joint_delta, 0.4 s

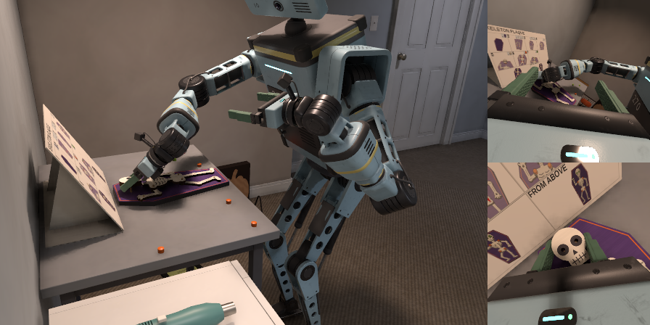R joints 96 -2 -99 60 -148 83 105, 654 -38 43, 63 -37 -68, -51 -86 0, 56. L joints 24 42 27 133 -67 66 -21, 387 256 339, 43 -90 -7, -88 -44 19, 110. Torso joints 438. Base. Camera 835 1147 598, -41 -83 -39, -90 43 2

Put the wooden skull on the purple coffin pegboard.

R532501472517538503515489 L502501499500500499501500 B500500500
